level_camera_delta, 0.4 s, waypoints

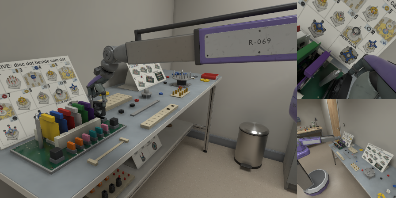R -216 307 849, 10 99 -7, -85 12 51, 31, tips 16 9 123, 15 79 123, 7 32 70, -8 29 65, -17 31 57. Base. Camera 394, 1 32 95, 100 -2 0

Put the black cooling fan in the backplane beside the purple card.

R500508501500500502485t499521496i502479498m500500500r499500498l501499501 B500500500
